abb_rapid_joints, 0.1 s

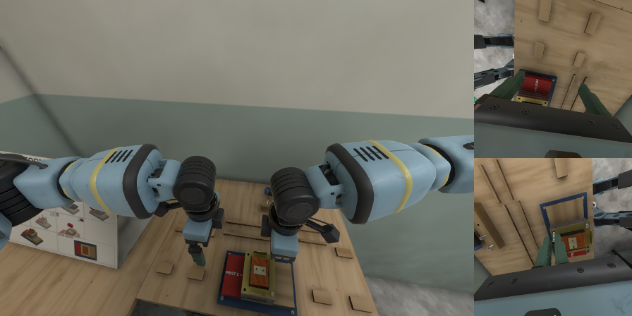R joints 124 30 -109 123 90 -74 11, 375 -99 126, 0 -1 -100, -99 16 0, 8. L joints 110 28 -93 116 85 -88 -10, 400 75 132, 0 1 -100, 99 -15 0, 106. Torso joints 439. Head 0 38. Camera 182 0 563, 79 0 -62, 0 -100 0
T_ROB_R: MoveAbsJ [123.6,29.6,-109.1,122.9,90.4,-74.2,11.1], vmax, fine, tool0;
T_ROB_R: g_MoveTo 8.5;
T_ROB_L: MoveAbsJ [109.6,27.7,-92.5,116.1,85.3,-87.9,-10.3], vmax, fine, tool0;
T_ROB_L: g_MoveTo 106.3;
Set_torso [439.1];
Set_head [0.0,38.1];

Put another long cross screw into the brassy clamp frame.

T_ROB_R: MoveAbsJ [122.7,29.1,-109.6,122.6,89.3,-73.8,11.4], vmax, fine, tool0;
T_ROB_R: g_MoveTo 8.0;
